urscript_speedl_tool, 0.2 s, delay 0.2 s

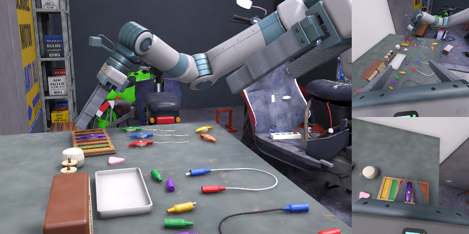R -245 252 912, -55 82 -17, -30 0 95, 22. L 132 72 513, -52 55 65, 76 -4 65, 128. Camera 307, 0 25 97, 100 0 0

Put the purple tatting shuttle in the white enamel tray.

speedl(in_tool([-0.014, 0.001, 0.040, 0.00, 0.00, 0.00]), a=5) # right
rq_move(233) # right
speedl(in_tool([0.000, 0.000, 0.000, 0.00, 0.00, 0.00]), a=5) # left
rq_move(0) # left
